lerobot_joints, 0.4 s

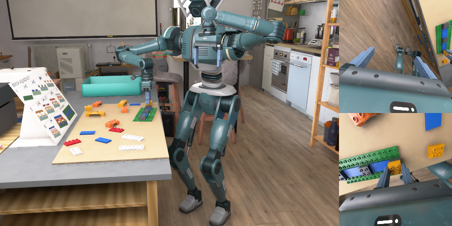R joints 74 41 -90 117 -106 85 -49, 375 -130 57, 0 2 -100, -82 -58 -1, 31. L joints 113 60 -90 110 -72 104 -128, 401 272 302, 1 -1 -100, 0 -100 1, 110. Torso joints 386. Base. Camera 1563 1039 487, -73 -62 -29, -65 76 -2
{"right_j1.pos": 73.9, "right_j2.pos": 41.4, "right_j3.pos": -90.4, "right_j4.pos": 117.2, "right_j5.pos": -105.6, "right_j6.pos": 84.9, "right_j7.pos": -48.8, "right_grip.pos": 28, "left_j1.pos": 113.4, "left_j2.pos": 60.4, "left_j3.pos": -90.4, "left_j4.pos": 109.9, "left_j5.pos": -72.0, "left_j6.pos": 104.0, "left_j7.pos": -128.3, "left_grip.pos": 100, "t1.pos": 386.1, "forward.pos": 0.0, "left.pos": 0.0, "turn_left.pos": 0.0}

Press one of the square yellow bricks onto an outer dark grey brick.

{"right_j1.pos": 73.3, "right_j2.pos": 41.4, "right_j3.pos": -90.7, "right_j4.pos": 117.0, "right_j5.pos": -106.3, "right_j6.pos": 84.3, "right_j7.pos": -48.9, "right_grip.pos": 1, "left_j1.pos": 113.4, "left_j2.pos": 60.4, "left_j3.pos": -90.5, "left_j4.pos": 109.8, "left_j5.pos": -72.0, "left_j6.pos": 104.0, "left_j7.pos": -128.3, "left_grip.pos": 100, "t1.pos": 386.0, "forward.pos": -0.1, "left.pos": -0.2, "turn_left.pos": 0.0}
